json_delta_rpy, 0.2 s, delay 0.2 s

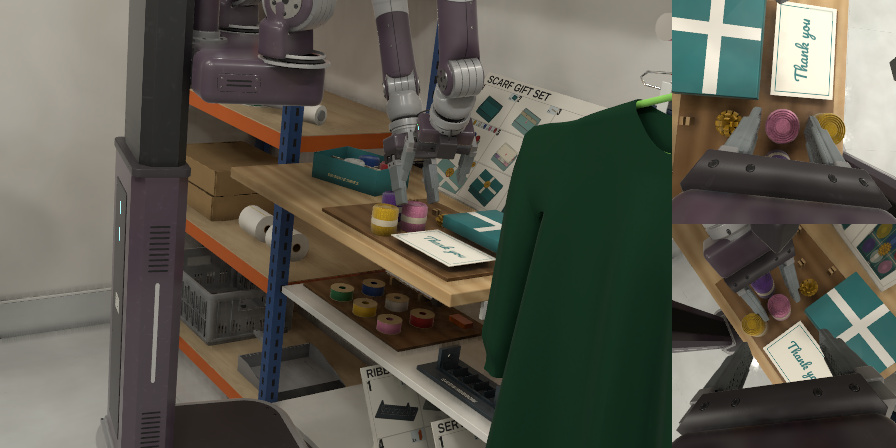R 310 -298 148, 13 48 -87, 97 -25 1, 94. L 329 -212 74, 6 -47 -88, -99 -12 0, 61. Base. Camera -484 -1800 568, 36 88 -30, 93 -35 10

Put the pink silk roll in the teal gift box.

{"left": {"position": {"x": -0.4, "y": -0.1, "z": -0.3}}}
